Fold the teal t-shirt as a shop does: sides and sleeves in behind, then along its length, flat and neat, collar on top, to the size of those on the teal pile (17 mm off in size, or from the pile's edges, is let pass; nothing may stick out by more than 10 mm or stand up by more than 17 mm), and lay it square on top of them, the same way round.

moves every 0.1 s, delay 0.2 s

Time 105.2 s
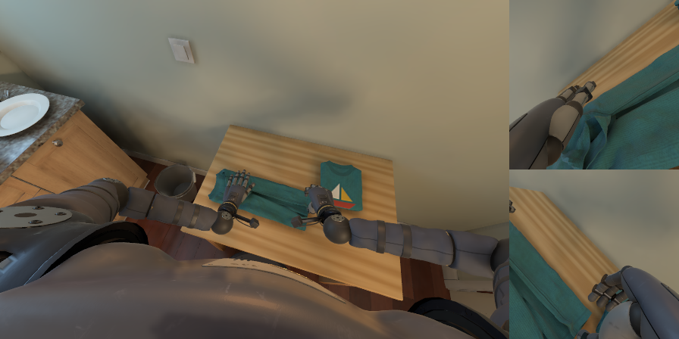C560 R546667312500598518501482598040t515519624i521574626m504575625r488575622l473577609e615590255 L482689325506596528479529407030t557397574i527356597m504346602r482355597l460377585e405606293

L501511499502500500500t499500500
L502510498502500500500
L502509498502500499500
L500508497502500499500e506504498
L498507494502500499500e504503497
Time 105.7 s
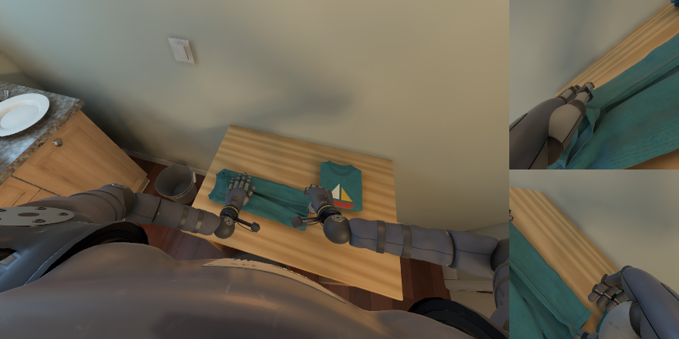C560 R546667312500598518501482598040t515519624i521574626m504575625r488575622l473577609e615590255 L483694325507595532479532408030t555396574i527356597m504346602r482355597l460377585e408610291

L498506490502500500500e503504495
L497506486502500500500
L496505484502500500500
L496505485502500499500
L497505486
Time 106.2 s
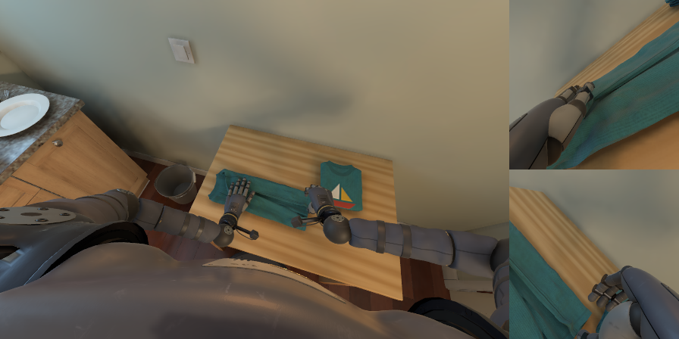C560 R546668312500598518501482598040t515519624i521574626m504575625r488575622l473577609e615590255 L482698320508593536479536409030t555396574i527356597m504346602r482355597l460377585e410612288

L497505487501500500500
L497504488502500500500
L498504490
L499504491502500500500
L499504495
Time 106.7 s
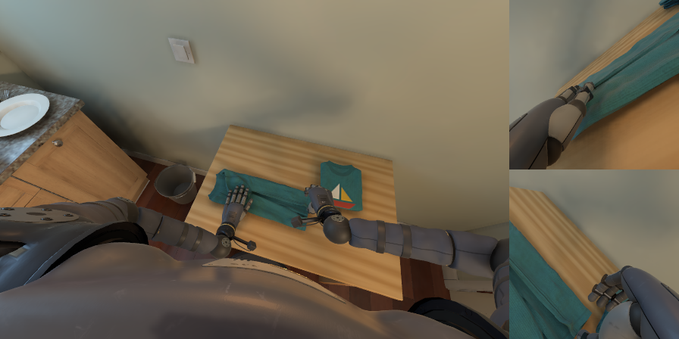C560 R546668312500598518501482598040t515519624i521574626m504575625r488575622l473577609e615590255 L480700313508592539480539410030t555396574i527356597m504346602r482355597l460377585e410614283

L499505498501500499500
L499505499501500499500
L500505499502500500500
L500505500
L500505500501500500500
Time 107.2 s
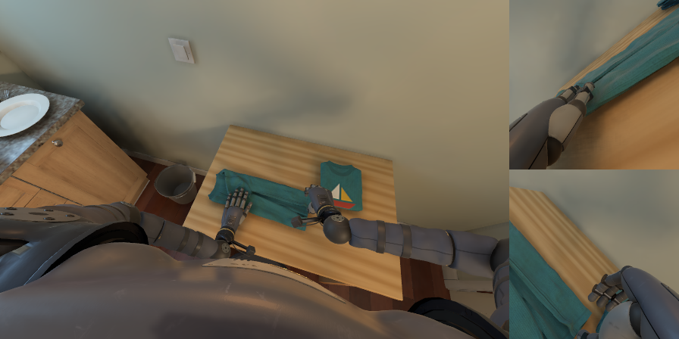C560 R546668312500598518501482598040t515519624i521574626m504575625r488575622l473577609e615590255 L480703311509591541480542411030t555396574i527356597m504346602r482355597l460377585e411616281

L500504500e505501502
L500503499
L500502500501500500500
hold
Lm500501500
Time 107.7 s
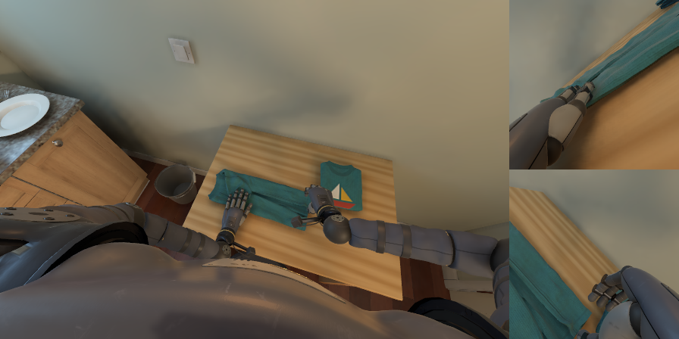C560 R546668312500598518501482598040t515519624i521574626m504575625r488575622l473577609e615590255 L480705311509590543480544412030t555396574i527356597m504346602r482355597l460377585e413617281

Lm500501499
Lm500500499
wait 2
Lm500500501
L499501500
L499502500m500501501
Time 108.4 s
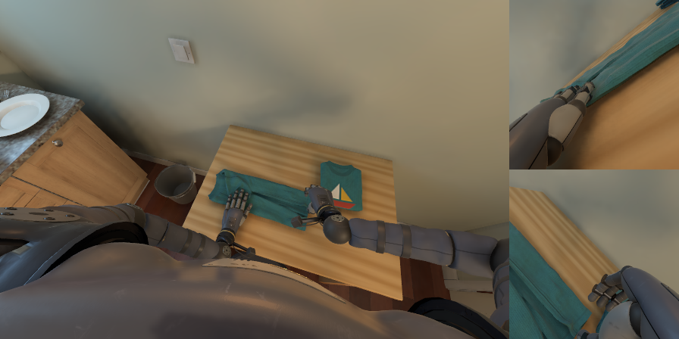C560 R546668312500598518501482598040t515519624i521574626m504575625r488575622l473577609e615590255 L480705311509590543480544413030t555396574i527356597m504346601r482355597l460377585e414617280

L500502500
L500502500
hold
L500501500i500501501m500501501r500500501
hold
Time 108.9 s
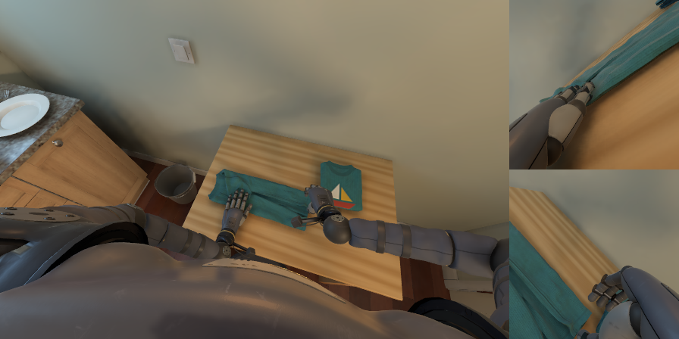C560 R546668312500598518501482598040t515519624i521574626m504575625r488575622l473577609e615590255 L480706311509590543480544413030t555396574i527356596m504346601r482355597l460377585e414618280

Lm500501502
hold
L500498500499500500500r500501501
L500494500498500500500i500502502m500502502
L500490501r500501501
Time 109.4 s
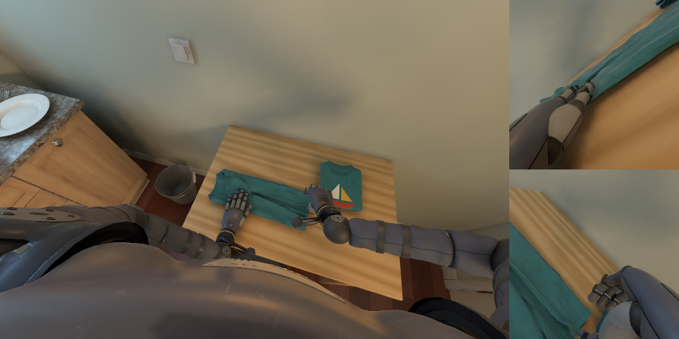C560 R546668312500598518501482598040t515519624i521574626m504575625r488575622l473577609e615590255 L480706311509590543480544413030t555396574i527356596m504346601r482354597l460377585e414618280

L500487501498500500500i500500501
L499485501498500500500i500499499m500499499r500500499
L499484502498500501500
L499483502497500501500
L499482503497500501500i500501500
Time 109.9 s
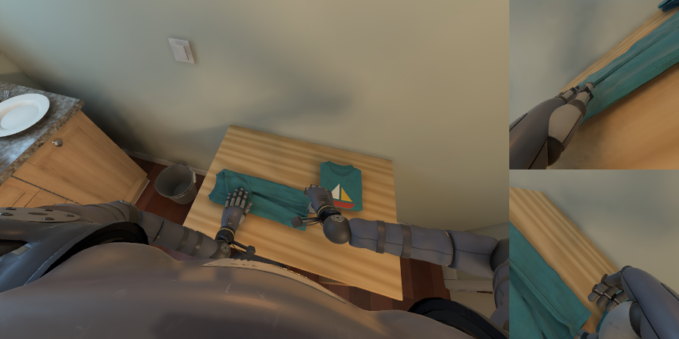C560 R546668312500598518501482598040t515519624i521574626m504575625r488575622l473577609e615590255 L480700311509591541480542411029t555396574i527356597m504347603r483356598l460377585e410615282

L498481507496500501500i500501500e489489511
L496481512495500501500i500497496e488486514
L495481518494500501500e487484515
L493482522494500501500e486483514
L492484524495500501500e487483514
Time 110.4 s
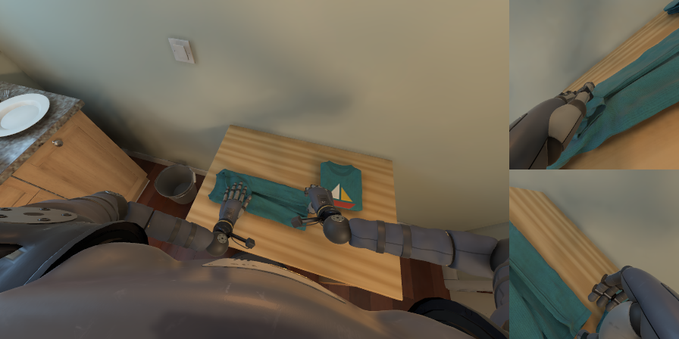C560 R546668312500598518501482598040t515519624i521574626m504575625r488575622l473577609e615590255 L479692313507593535479536409027t555396574i526362603m504347602r483355597l460377585e404610287

L492486524496500501500e489483513
L493487522496500501500
L494489519497500501500
L496494512498500500500
hold
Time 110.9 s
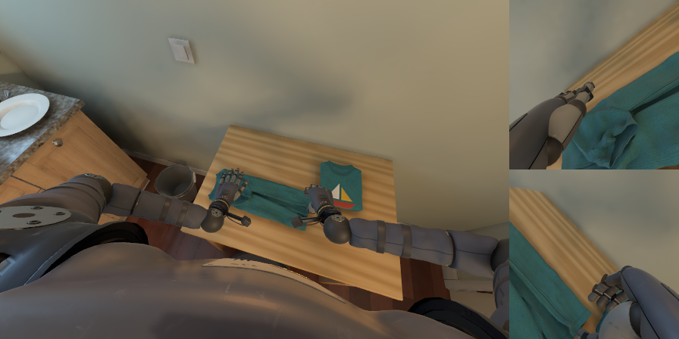C560 R546668312500598518501482598040t515519624i521574626m504575625r488575622l473577609e615590255 L475682326506597525479526406028t555396574i526360601m504347602r483355597l460377585e397601294

L499499501
hold
hold
L500498500499501501500
L500494499496503502500
